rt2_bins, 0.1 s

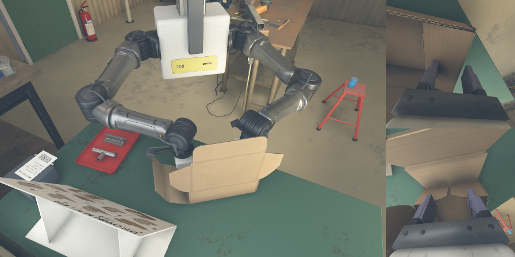R 584 -132 922, 1 0 -100, -100 -2 -1, 66. L 586 86 922, 0 0 -100, -2 100 0, 52. Base. Camera 1081 -188 1605, -71 13 -70, 18 98 -1

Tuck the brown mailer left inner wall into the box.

0 128 128 128 128 128 128 75 129 129 120 130 128 128 169 128 128 128
